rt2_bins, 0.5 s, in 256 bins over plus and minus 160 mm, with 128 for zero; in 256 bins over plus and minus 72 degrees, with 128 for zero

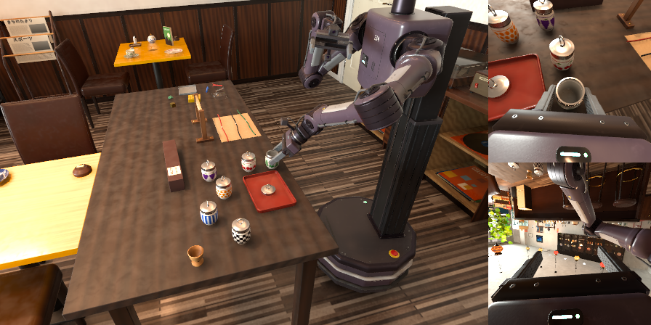R 320 108 1214, 28 95 -16, -96 26 -13, 110. L 510 119 823, 70 -10 -71, -14 -99 0, 53. Camera 649 1133 1502, -2 -82 -57, -100 6 -4

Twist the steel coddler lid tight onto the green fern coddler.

0 128 128 128 128 129 128 0 128 128 128 128 128 128 59
